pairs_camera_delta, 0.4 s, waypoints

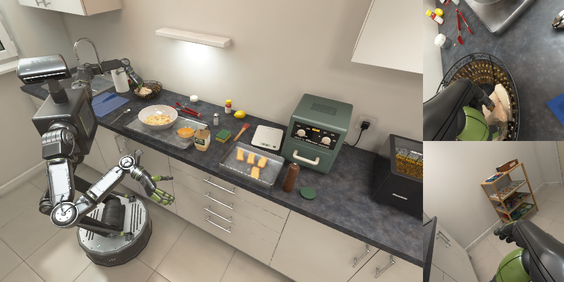R -178 208 1009, 89 25 38, 16 63 -76, 96, tips 15 -12 123, 21 106 124, 4 106 126, -13 107 121, -27 101 104. L -599 -409 1840, -14 63 76, -87 -44 20, 3, tips 16 -34 123, 16 -61 124, 7 -44 66, -9 -40 59, -21 -40 54. Base. Camera 911, 1 -77 -63

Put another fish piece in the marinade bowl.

R: position x=+0 y=+0 z=+0 thumb thumb_x=+0 thumb_y=-1 thumb_z=+0 index index_x=+0 index_y=+0 index_z=+0 middle middle_x=+0 middle_y=+0 middle_z=+0 ring ring_x=+0 ring_y=-1 ring_z=+0 little little_x=-1 little_y=+3 little_z=-2 | L: position x=-1 y=-40 z=-34 rotation rx=-0.1 ry=+6.1 rz=-6.7 grip=-3 thumb thumb_x=+1 thumb_y=-8 thumb_z=-2 index index_x=+1 index_y=+8 index_z=-3 middle middle_x=+0 middle_y=-1 middle_z=-3 ring ring_x=-1 ring_y=-1 ring_z=-2 little little_x=+0 little_y=-1 little_z=-1 | base forward=+0 left=+0 turn_left=+0.0
